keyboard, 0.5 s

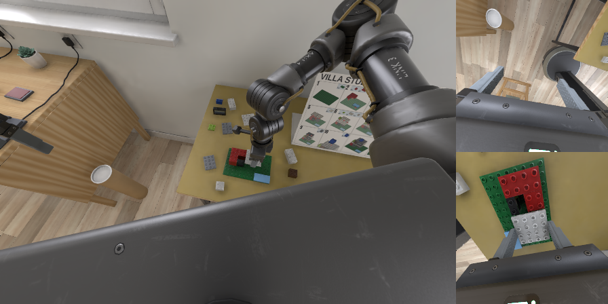R 106 563 272, 0 100 0, 21 0 98, 63. L -466 305 176, 0 100 0, 99 0 -12, 110. Camera 626, 0 89 46, 100 0 0

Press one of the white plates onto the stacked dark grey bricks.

R> f9 x15
